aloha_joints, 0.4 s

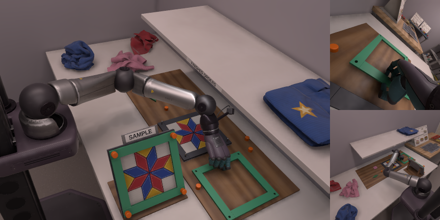R joints -19 101 -97 76 81 63 38, 598 -292 9, 0 -1 -100, 1 -100 1, 12, tips 17 28 106, 18 65 108, 6 43 68, -10 40 60, -21 40 54. Torso joints 645. Base. Camera 52 -810 851, 39 67 -64, 89 -45 7
[-0.333, 1.770, -1.695, 1.334, 1.415, 1.103, 0.659, 0.12, 0.017, 0.028, 0.106, 0.018, 0.065, 0.108, 0.006, 0.043, 0.068, -0.010, 0.040, 0.060, -0.021, 0.040, 0.054, 0.645, 0.000, 0.000, 0.000]

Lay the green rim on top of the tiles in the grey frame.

[-0.375, 1.759, -1.770, 1.373, 1.364, 1.111, 0.666, 0.00, 0.018, 0.041, 0.101, 0.020, 0.051, 0.101, 0.007, 0.043, 0.064, -0.010, 0.040, 0.058, -0.021, 0.041, 0.052, 0.645, 0.000, 0.000, 0.000]
